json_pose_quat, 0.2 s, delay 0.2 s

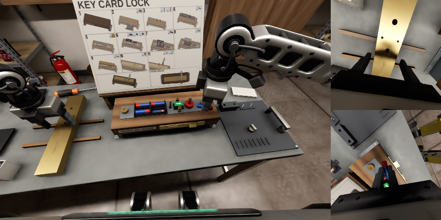R 375 -137 146, 0 0 -100, -96 28 0, 13. L 369 380 57, 0 0 -100, 10 -99 0, 80. Base. Head -1 53. Camera 114 -2 467, 60 -1 -80, -2 -100 0
{"right": {"position": [0.375, -0.137, 0.146], "rotation": [0.000, 0.600, -0.800, 0.002], "gripper": 0.013}, "left": {"position": [0.369, 0.380, 0.057], "rotation": [0.002, -0.999, -0.052, 0.001], "gripper": 0.080}, "base": [0.000, 0.000, 0.000], "head": [-0.022, 0.922]}

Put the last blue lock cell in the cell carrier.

{"right": {"position": [0.386, -0.040, 0.157], "rotation": [0.000, 0.693, -0.721, 0.000], "gripper": 0.000}, "left": {"rotation": [0.001, -0.999, -0.052, 0.001]}}
